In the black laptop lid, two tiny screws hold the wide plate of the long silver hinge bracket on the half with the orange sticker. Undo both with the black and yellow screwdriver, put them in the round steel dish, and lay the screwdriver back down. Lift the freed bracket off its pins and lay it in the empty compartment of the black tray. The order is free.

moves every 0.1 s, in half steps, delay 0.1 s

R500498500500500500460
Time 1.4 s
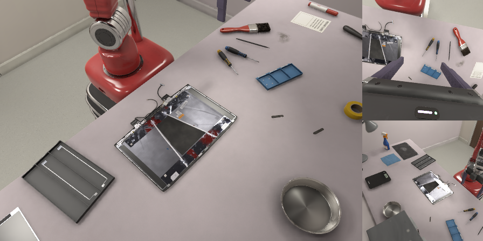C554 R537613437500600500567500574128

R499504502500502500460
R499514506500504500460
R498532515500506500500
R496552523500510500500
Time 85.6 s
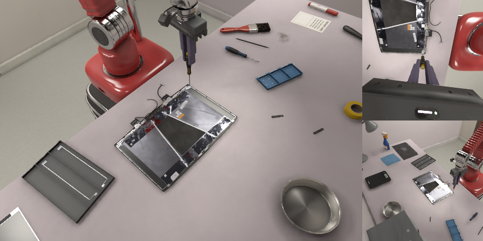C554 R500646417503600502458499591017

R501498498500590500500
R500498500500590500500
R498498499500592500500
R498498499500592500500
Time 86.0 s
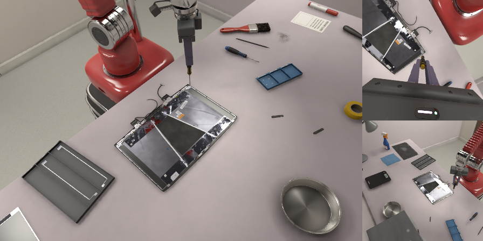C554 R500646417503600500516500599017

R499498497500590500500
R499496497500590500500
R498496499500592500500
R498498499500592500500
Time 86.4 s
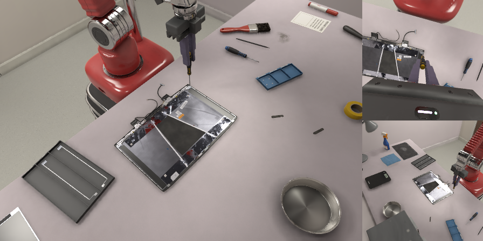C554 R500646416503600498575499566017

R498498499500590500500
R498498499500590500500
R497498501500590500500
R499498502500592500500
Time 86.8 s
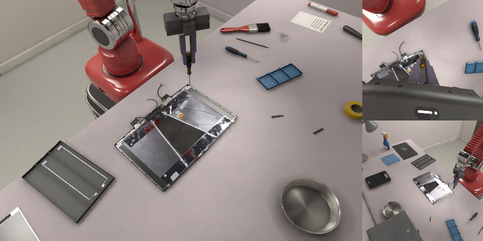C554 R499646416500600497600500503017

R499498502498594499500
R497498501500594500500
R497498501500594500500
R500498500500596500500
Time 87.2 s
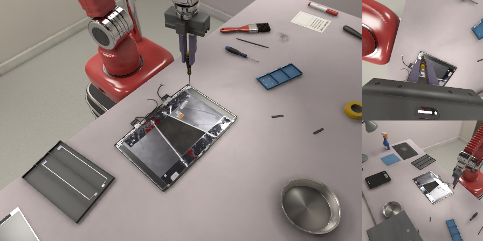C554 R499646416498600497578500438017

R499498502500596500500
R499500502500594500500
R499502502499596502500
R499502502499598502500
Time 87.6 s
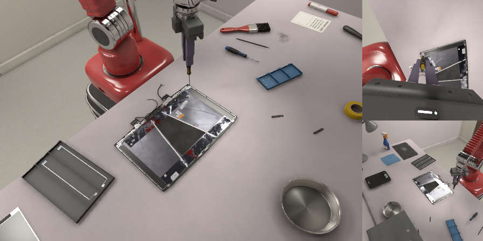C554 R499646416497600499518500402017

R499502502498576499500
R500504500498538499500
R500504500
R500504500
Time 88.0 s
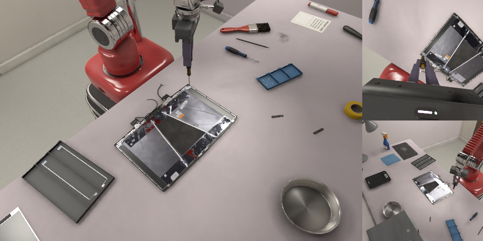C554 R499647416496600500473499404017

hold
R500502500
hold
hold
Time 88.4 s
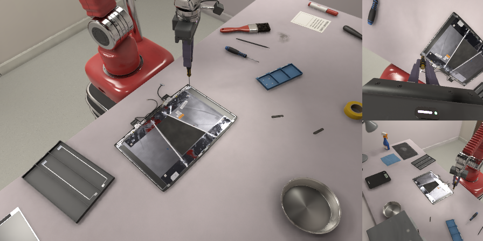C554 R499648417496600500474499404017

hold
hold
hold
R501502503
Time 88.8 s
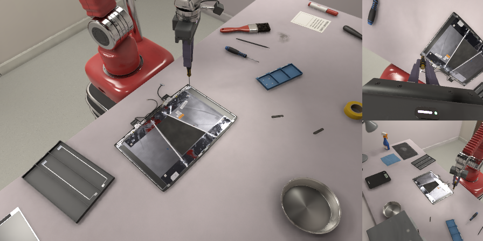C554 R499648417496600500474499404017

hold
hold
R500502500500492500500
R500504500502458501500
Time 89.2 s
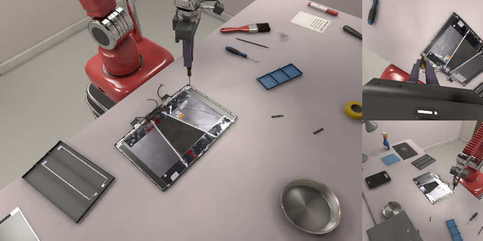C554 R499648417496600500474499403017

R500504500502422501500
R498502499501404498500
R498504499501402498500
R501504498502404501500
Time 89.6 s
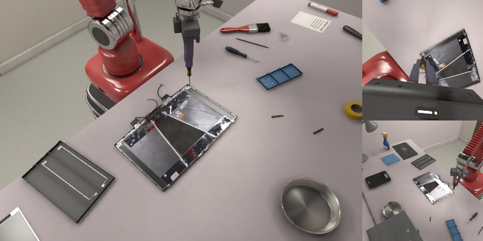C554 R499648416497600498530499405017

R501504498502404501500
R501504498500402500500
R500504500501402498500
R503504499500404500500
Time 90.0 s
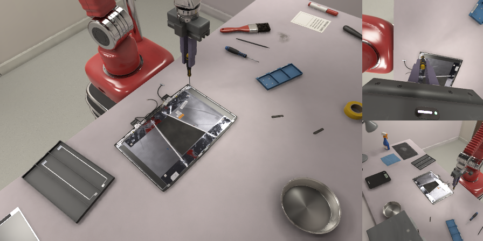C554 R499648416498600497585500448017

R503504499500406500500
R502504501501406498500
R502504501501406498500
R502504501501408498500
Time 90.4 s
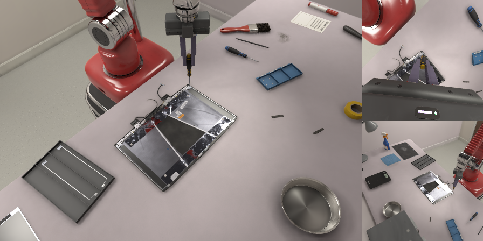C554 R500648416501600496599500515017

R502504501501408498500
R502504501501408498500
R503504502500408500500
R502504504500406500500
